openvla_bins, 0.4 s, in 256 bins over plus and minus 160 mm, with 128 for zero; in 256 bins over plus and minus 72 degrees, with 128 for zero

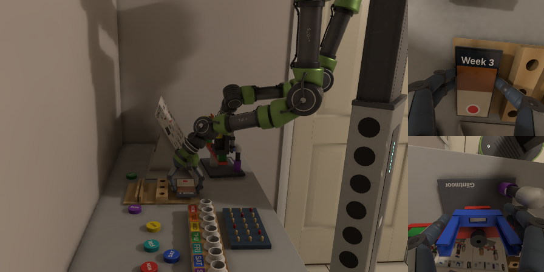R 88 41 1552, -3 96 27, 28 27 -92, 100, tips 0 -57 145, 12 57 146, -12 63 146. L -65 188 1303, -2 96 29, -100 0 -8, 66, tips 0 41 145, 12 -41 146, -12 -41 146. Base. Camera 578, 2 -96 -28

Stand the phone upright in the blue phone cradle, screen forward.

128 118 125 128 128 128 197 128 128 128 128 122 129 128 121 128 128 119 125 129 127 128 101 128 123 126 128 134 126 128 133 126 128 128 128
